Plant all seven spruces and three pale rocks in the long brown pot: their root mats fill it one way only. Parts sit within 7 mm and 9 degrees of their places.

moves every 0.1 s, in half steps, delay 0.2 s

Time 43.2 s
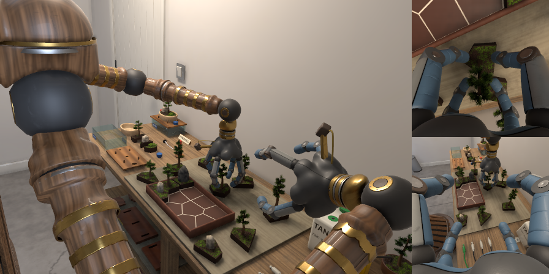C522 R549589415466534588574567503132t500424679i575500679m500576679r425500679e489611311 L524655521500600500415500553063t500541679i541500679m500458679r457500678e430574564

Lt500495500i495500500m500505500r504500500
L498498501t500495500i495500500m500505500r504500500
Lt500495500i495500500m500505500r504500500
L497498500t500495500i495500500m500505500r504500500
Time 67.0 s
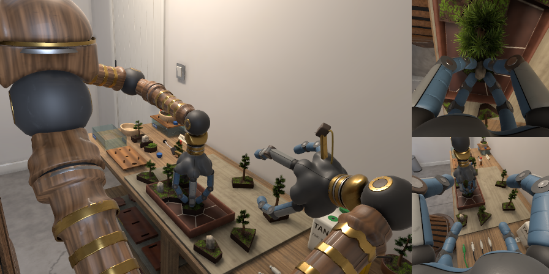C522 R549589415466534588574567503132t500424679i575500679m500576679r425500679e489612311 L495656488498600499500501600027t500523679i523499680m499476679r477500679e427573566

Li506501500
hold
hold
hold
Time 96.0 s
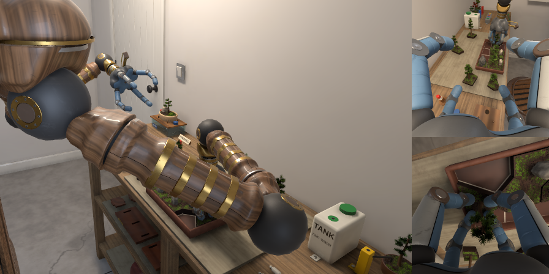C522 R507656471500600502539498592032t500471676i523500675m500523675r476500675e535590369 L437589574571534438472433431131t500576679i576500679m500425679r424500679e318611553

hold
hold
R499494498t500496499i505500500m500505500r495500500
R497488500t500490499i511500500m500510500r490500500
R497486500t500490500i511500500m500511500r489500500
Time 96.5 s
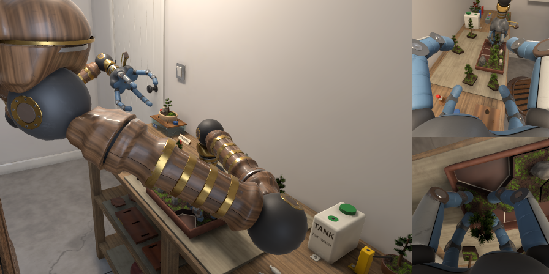C522 R507656471500600502539498592046t500467679i532500678m500533679r467500679e535590369 L437589574571534438472433431131t500576679i576500679m500425679r424500679e318611553

R499484498
R500470497
R500454497t500499500
R497448497
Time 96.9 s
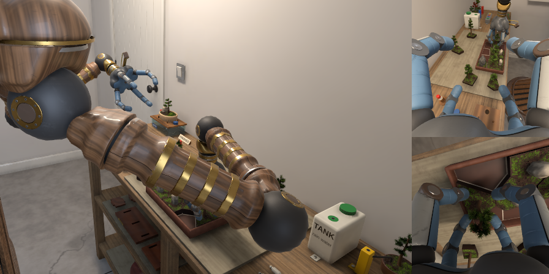C522 R506654471500600502539498592066t500457679i543500678m500543679r457500679e536589370 L437589574571534438472433431131t500576679i576500679m500425679r424500679e318611553

R497448497500502500500
R503448497499508498500e513470512
R507446499500518500500t500502500i498500500m500498500r502500500e517454514
R520436502498530501500t500501500e521446509
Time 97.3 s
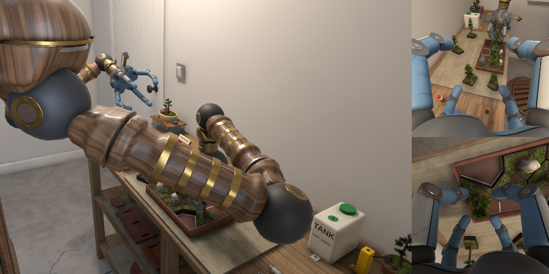C522 R506643471500600502539498592068t500456679i544500678m500544679r456500679e538585371 L437589574571534438472433431131t500576679i576500679m500425679r424500679e318611553

R536426506498538501500t500504499i494500498m500493498r507500498e525422508
R554430512501546502500t500503500i497500500m500497500r503500500e519428507
R570442514501552502500t500503499i497500499m500497499r503500499e511456504
R579460517498554501500t500500501i501500501m500501501r499500501
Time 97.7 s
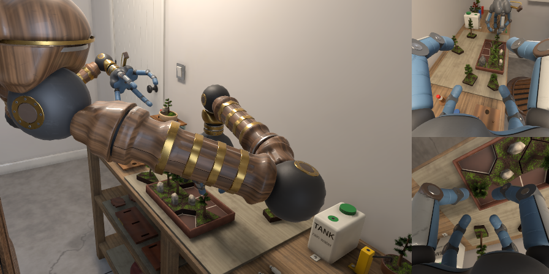C522 R513627473501600501561498579062t500459678i541500678m500540678r460500678e543568373 L437589574571534438472433431131t500576679i576500679m500425679r424500679e318611553

R585474517498554501500t500501500i499500500m500499500r502500500
R585486517500556500500t500504499i495500499m500494499r506500499
R585494517502556499500t500501500i500500501m500499500r501500500e502494514
R586498519502554499500t500499501m500502501r498500501e501494517
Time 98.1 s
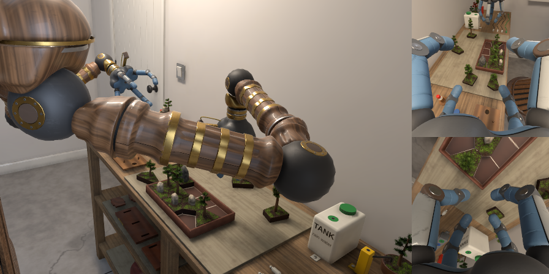C522 R528619477500600500586500551060t500460679i540500678m500540678r460500678e544565374 L437589574571534438472433431131t500576679i576500679m500425679r424500679e318611554

R586498519500554497500e501496523
R589500519500552497500e502492530
R589500519500548497500t500499500e502492530
R579500517500538497500e502492533
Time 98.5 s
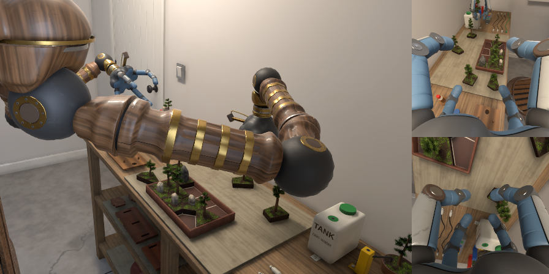C522 R548618481499600500599501510059t500461679i539500679m500539679r461500679e544564378 L437589574571534439472434431131t500576679i576500679m500425679r424500679e318611553

R566500513500528497500e500492528
R549498508502520499500e501492526
R534498506502514499500
R518500503
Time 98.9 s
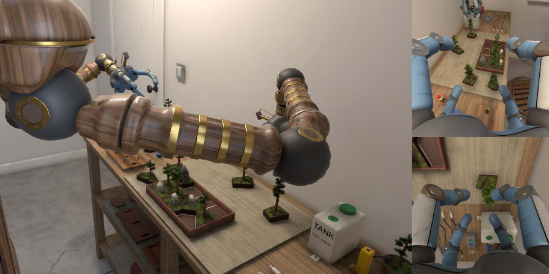C522 R566618485499600499598501480061t500460679i540500679m500540679r460500679e545561384 L437589574571534438472433431131t500576679i576500679m500425679r424500679e318611553

hold
R499500496500500497500
hold
hold
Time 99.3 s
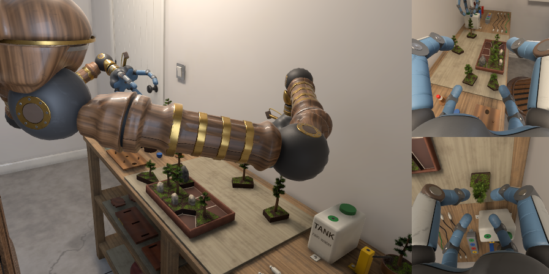C522 R571618487499600500596501473061t500460679i540500679m500540679r460500679e545561386 L437589574571534438472433431131t500576679i576500679m500425679r424500679e318611553

R500520497
R499546498
R497568497
R500578497e491538502
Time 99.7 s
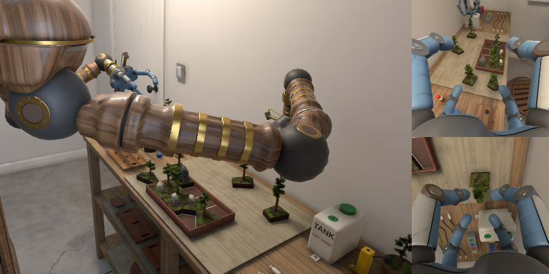C522 R571620486500600500596500473061t500460679i540500679m500540679r460500679e545562386 L437589574571534438472433431131t500576679i576500679m500425679r424500679e318611553

R499584496e491538505
R497580497t500503500i497500500m500497500r503500500e488540505
R497568497t500505500i495500500m500495500r505500500e490536506
R500554497t500505500i495500500m500495500r505500500e491528508
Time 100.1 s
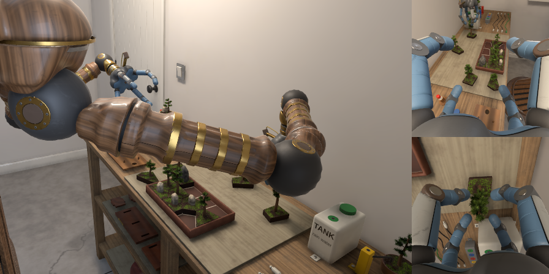C522 R571637486500600499596500473061t500460679i540500679m500540679r460500679e543570386 L437589574571534438472433431131t500576679i576500679m500425679r424500679e318611553

R500540497t500505500i495500500m500495500r505500500e494518505
R497528497t500505500i495500500m500495500r505500500
R499514496t500505500i495500500m500495500r505500500
R500502497t500505500i494500500m500495500r506500500
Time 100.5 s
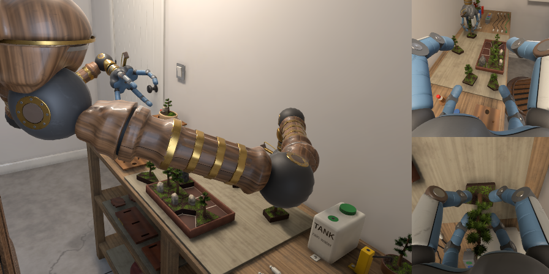C522 R570650486500600500596500473051t500465679i535500679m500535679r465500679e541576386 L437589574571534438472433431131t500576679i576500679m500425679r424500679e318611553

Rt500505500i494500500m500494500r506500500
Rt500505500i494500500m500494500r506500500
Rt500505500i494500500m500494500r506500500
Rt500505500i494500500m500494500r506500500
